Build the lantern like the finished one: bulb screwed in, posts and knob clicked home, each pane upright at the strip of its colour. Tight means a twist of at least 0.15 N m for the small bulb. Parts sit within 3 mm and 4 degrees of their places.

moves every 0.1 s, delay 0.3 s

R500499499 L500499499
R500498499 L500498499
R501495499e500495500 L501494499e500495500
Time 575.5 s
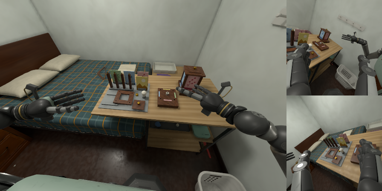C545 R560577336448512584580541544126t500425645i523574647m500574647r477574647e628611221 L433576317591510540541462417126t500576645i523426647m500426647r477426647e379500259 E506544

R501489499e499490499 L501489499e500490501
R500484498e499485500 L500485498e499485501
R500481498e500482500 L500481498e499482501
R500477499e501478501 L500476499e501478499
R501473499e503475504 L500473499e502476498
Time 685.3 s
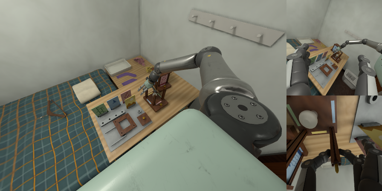C553 R513675401476594525418494443012t500485643i523578645m500515645r477577645e579563348 L391573252542510590585462464126t500576645i523426647m500426647r477426647e388497173 E465553

R497507498t500519491m500470485
R497505498t500501500m500499500
R497501498t500499500m500500501
R497495498m500501500
R498485498t500501499
R498476499t500501499i500502499m500501499r500502499e504487500
R499478497t500498499i500503499m500505500r500503499
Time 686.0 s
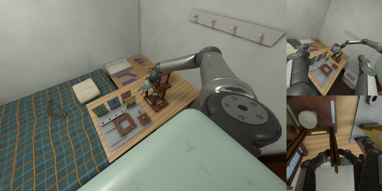C554 R513675400476594524418494442017t500482644i523578645m500516646r477577645e579562347 L391573251542510590585462464126t500576645i523426647m500426647r477426647e389497172 E465553

R500484497t500491500i500513493m500510501r500513493
R500492498t500487500i500517491m500511501r500516491
R500497500t500486501i500516490m500509501
Rt500493501i500512491r500513491
Rt500498501r500510492
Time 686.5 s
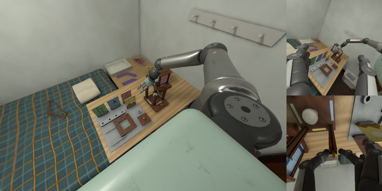C554 R513666400476594524419494442028t500476644i523585642m500522646r477584642e582558346 L391573251542510590585462464126t500576645i523426647m500426647r477426647e389497172 E465553

Rt500501501i500504497
Rt500495503i500501499m500507502r500499500
Rt500480505i500492505m500520504r500490508
Rt500465502i500484510m500536502r500485510
Rt500466499i500479511m500537499r500481511
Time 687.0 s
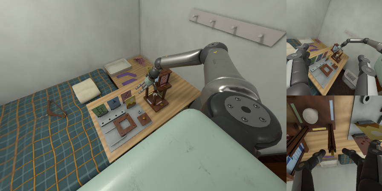C554 R513666400476594524419494442043t500468645i523596635m500529647r477600632e582558346 L391573251542510590585462464126t500576645i523426647m500426647r477426647e389497172 E465553

Rt500472496m500525497r500487507
Rt500483496m500514496r500494502
Rm500506498
Rr500504497
R500498499t500499499i500497501m500499500r500499498
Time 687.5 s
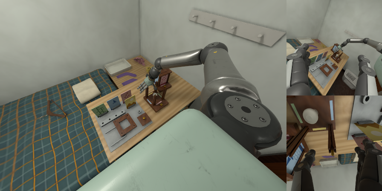C554 R513666400476594524419494442120t500431647i523576646m500569648r477575648e582558346 L391573251542510590585462464126t500576645i523426647m500426647r477426647e389497172 E465553

R496495496500496498500t500504499i500494500m500494500r500496498
R490491493500491496500t500508500i500491500m500491500r500492498
R483489489500484493500t500510500i500490500m500490500r500492498
R479490486500479491500t500510500i500490500m500490500r500492499
R476491485500475490500t500508499i500489499m500489499r500491499
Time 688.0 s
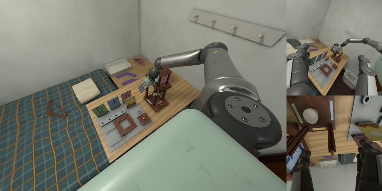C554 R511665399477594523421495439123t500428645i523570647m500569647r477569648e580557347 L391573251542510590585462464126t500576645i523426647m500426647r477426647e389497172 E465553

R476493485499472490500t500507499i500489499m500490499r500490499
R476495485498471490500t500506500i500489500m500490500r500490500e460490509
R477497485497471490500t500507500i500489500m500490500r500489500e457491507
R478498486497471491500t500507500i500489500m500489500r500489500e458492505
R478499486496471492500t500508500i500488500m500488500r500488500
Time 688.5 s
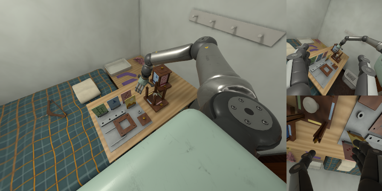C554 R499661392485598513455505411095t500440645i523554646m500553646r477555647e565552352 L391573251542510590585462464126t500576645i523426647m500426647r477426647e389497172 E465553

R477499485495470493500t500509500i500488500m500488500r500488500
R476500485495470494500t500510500i500488500m500488500r500488500
R476501485494471494500t500510500i500488500m500488500r500488500
R475503484494472495500t500510500i500488500m500488500r500488500e456508493
R477507484494475496500t500510500i500495500m500495500r500490500e459512491
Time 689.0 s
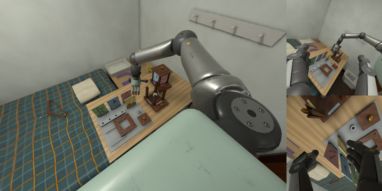C554 R486660384496600501511501401070t500450645i523538646m500538647r477539647e543549353 L392572251542510590585462464126t500576645i523426647m500426647r477426647e390497172 E465553

R481512484494478497500t500510500i500495500m500495500r500495500
R490513490497486498500t500511500i500497500m500497500r500496500
R498512495499494500500t500512499r500498500
R502507498t500504499i500498500m500497500r500497500
R503502500t500517495i500490498m500490498r500491498e499507500
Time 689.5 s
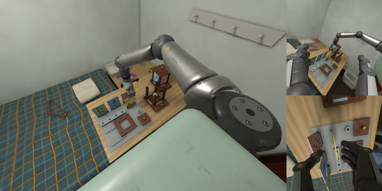C554 R474664376506599490554488417045t500463645i523526646m500526647r477525647e524553349 L392573251542510590585462464126t500576645i523426647m500426647r477426647e390497172 E465553

R502500500500500500500t500502500i500499500m500499500r500500499
Rt500502500r500501500
Rt500499502i500504501r500504501
R501500499t500499501i500500501m500499501r500500501
R502508498500501500500t500503500i500496500m500496500r500496500
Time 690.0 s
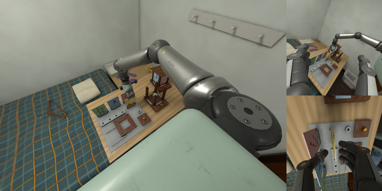C554 R474668375507599490557488418026t500476643i523520646m500520646r477520646e523557349 L392573251542510590585462464126t500576645i523426647m500426647r477426647e389497172 E465553

R503517497t500504500m500495500
R503521497499501501500i500495500m500494500r500495500
R502520497t500504500i500495500m500495500r500496500
R501512498t500504500m500495500r500496500
R501503499t500504500i500495500m500495500r500495500
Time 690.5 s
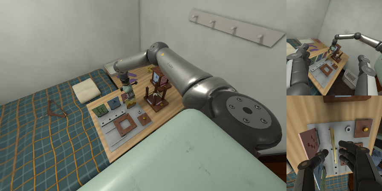C554 R474673375507599490556488418024t500477645i523519646m500518647r477519646e522561348 L392573251542510590585462464126t500576645i523426647m500426647r477426647e389497172 E465553

Rt500504500i500495500m500495500r500495500
Rt500504500i500495500m500495500r500495500
Rt500504500i500495500m500495500r500495500
Rt500504500i500495500m500495500r500495500
Rt500504500i500495500m500495500r500495500
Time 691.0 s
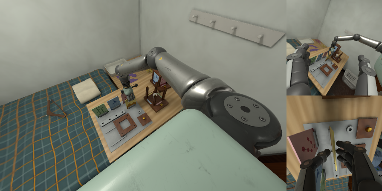C554 R474678374506599489555487418012t500482645i523513647m500511647r477513646e522563348 L392573251542510590585462464126t500576645i523426647m500426647r477426647e389497172 E465553

Rt500504500i500495500r500495500
Rt500504500r500496500
Rt500499500i500499500r500499500
Rt500503499i500498499m500497499r500499499
Rt500507497i500496498m500495498r500497498
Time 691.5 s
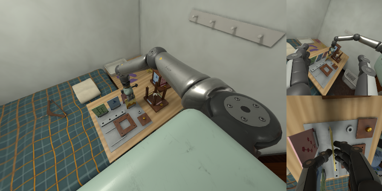C554 R474678374506599489555488418002t500486645i523506647m500506647r477506647e522563348 L392573251542510590585462464126t500576645i523426647m500426647r477426647e389497172 E465553

Rt500511495i500495497m500494497r500495497
Rt500510496i500496498r500496498
R501494499t500510496i500495498m500494497r500495498
R502486500
R503475501501504500500
R504463502502511499500
R507457504503520499500
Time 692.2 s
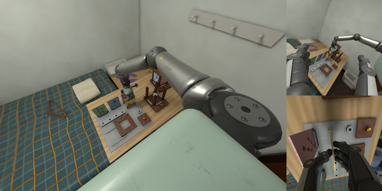C554 R474675374506599489555488418000t500488644i523505646m500504647r477505646e523561348 L392573251542510590585462464126t500576645i523426647m500426647r477426647e389497172 E465553

R511458505503528499500
R513462506503532498500
R513464507503533498500
R512466507503534499500e517483502
R511469507504533499500e515479501
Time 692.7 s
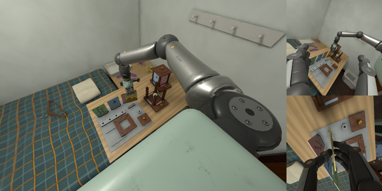C554 R478654377504600492518492402000t500488644i523504646m500504647r477505646e534551352 L392573251542509590585462464126t500576645i523426647m500426647r477426647e389497172 E465553

R512470506504533499500e514481500
R512471506503534500500e512480499
R513472507502534500500e513481498
R514473508502534500500e513483498
R515476508503533500500e514486498
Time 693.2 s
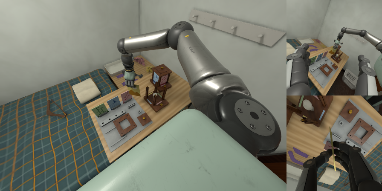C554 R484637380502600497456498410000t500488644i523504646m500504647r477505646e544539352 L392573251542510590585462464126t500576645i523426647m500426647r477426647e390497172 E465553

R516478510503533501500e515485497
R519479511502534501500e516488497
R521481512502534501500e517494498
R522485513502533502500e518496498
R524488514502533502500e517494497
